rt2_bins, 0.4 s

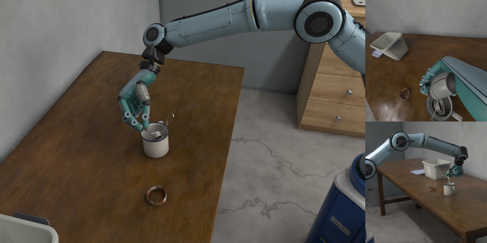R 663 667 141, -75 10 -65, 39 87 -31, 0, tips 18 49 147, 28 61 148, 7 64 149, -12 51 67, -26 50 60. Camera 15 902 741, 65 -38 -66, -51 -86 -1

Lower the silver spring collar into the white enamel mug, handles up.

0 128 128 118 128 128 128 255 127 127 128 128 128 128 128 128 128 128 128 128 128 128 128
